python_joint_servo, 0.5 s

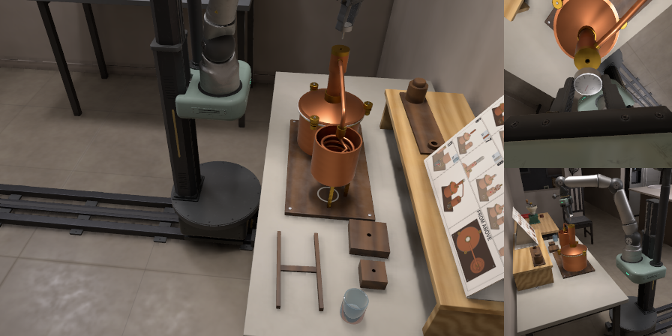R joints 59 16 41 77 -7 100 21, 433 -202 1132, -14 11 -98, -64 -77 0, 39. Torso joints 403. Base. Camera 282 -1342 1596, -7 74 -67, 100 10 1
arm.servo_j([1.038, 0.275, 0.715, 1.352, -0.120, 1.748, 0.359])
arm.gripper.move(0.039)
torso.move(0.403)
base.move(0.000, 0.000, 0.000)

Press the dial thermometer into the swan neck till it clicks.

arm.servo_j([1.039, 0.272, 0.711, 1.375, -0.118, 1.726, 0.358])
arm.gripper.move(0.029)
